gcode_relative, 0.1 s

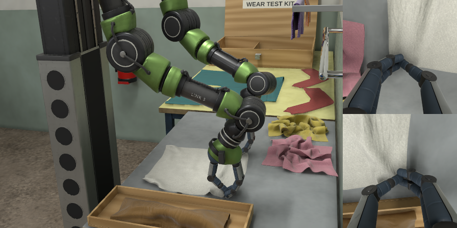R 421 -188 814, 4 0 -100, 100 0 4, 0, tips 0 -2 140, 12 3 143, -12 3 143. L 415 76 818, 4 0 -100, -100 -5 -4, 0, tips 0 6 145, 12 -1 146, -12 -6 148. Base. Camera 628 -1185 1405, -32 89 -34, 95 32 -5

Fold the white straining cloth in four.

T1 G91 G1 X-0.3 Y0.0 Z0.5
T2 M100 (middle) 0.0 1.0 -0.6
